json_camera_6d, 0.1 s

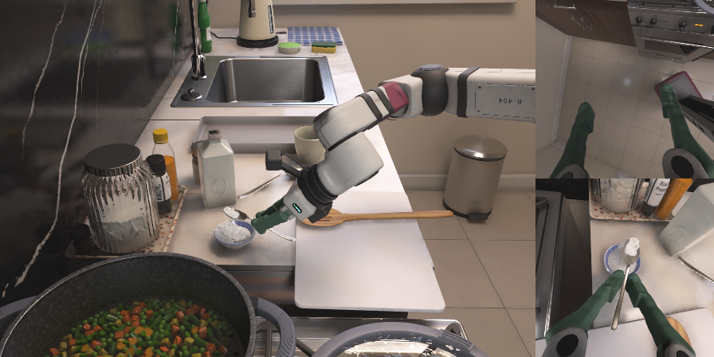R -8 74 843, -66 48 58, 36 -47 80, 5. L 675 120 196, -29 93 21, -44 -33 84, 100. Camera 542, -1 -87 -50
{"right": {"position": [-0.008, 0.074, 0.843], "rotation": [-0.653, -0.744, -0.140, 0.362, -0.470, 0.805], "gripper": 0.005}, "left": {"position": [0.675, 0.120, 0.196], "rotation": [-0.853, -0.146, -0.500, -0.436, -0.326, 0.839], "gripper": 0.100}}

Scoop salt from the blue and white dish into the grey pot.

{"right": {"position": [-0.007, 0.064, 0.840], "rotation": [-0.574, -0.784, -0.235, 0.318, -0.478, 0.818], "gripper": 0.000}, "left": {"position": [0.675, 0.120, 0.196], "rotation": [-0.853, -0.147, -0.501, -0.436, -0.326, 0.839], "gripper": 0.100}}
